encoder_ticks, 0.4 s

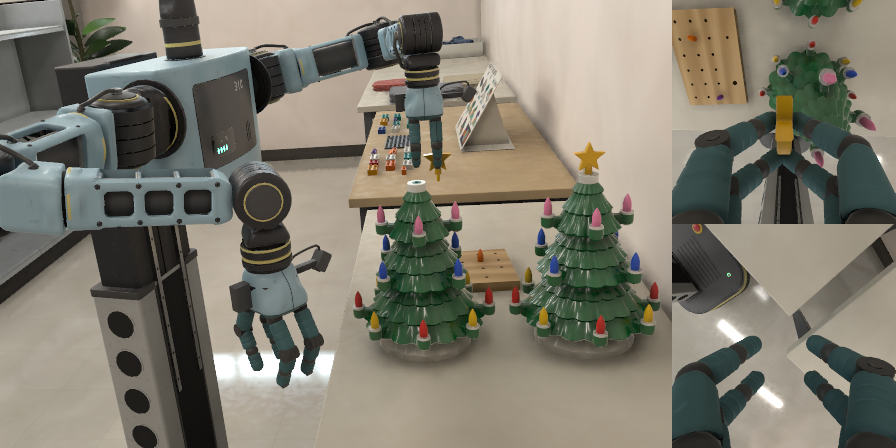R joints 82 94 -92 128 -96 82 -116, 344 -365 963, 0 0 -100, 87 -50 0, 38, tips 18 -27 131, 19 27 131, -19 27 131, -19 -27 131. L joints 99 44 -86 111 -81 97 -9, 429 140 1088, 1 1 -100, 24 -97 -1, 6, tips 19 11 130, 19 -11 131, -19 -7 128, -19 4 128. Torso joints 744. Base. Camera 690 -1040 1406, -33 88 -33, 94 32 -9
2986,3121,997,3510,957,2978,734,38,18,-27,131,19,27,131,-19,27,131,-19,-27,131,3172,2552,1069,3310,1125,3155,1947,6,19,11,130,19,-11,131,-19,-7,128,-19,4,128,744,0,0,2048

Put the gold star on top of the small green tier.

2984,3120,995,3509,955,2973,734,38,18,-27,130,19,27,131,-19,27,131,-19,-26,131,3210,2430,1093,3286,1180,3169,2046,0,19,0,126,19,8,121,-19,4,123,-19,-6,123,746,0,0,2048
